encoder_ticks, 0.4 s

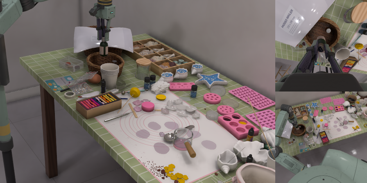R joints -2 104 80 80 78 102 130, 671 -360 182, -1 0 -100, -50 -87 0, 19. Torso joints 589. Camera -992 -775 829, 87 13 -47, 18 -98 6
2022,3229,2963,2953,2930,3205,3531,19,589

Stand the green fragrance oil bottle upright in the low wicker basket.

2016,3214,2973,2978,2940,3189,3518,0,589
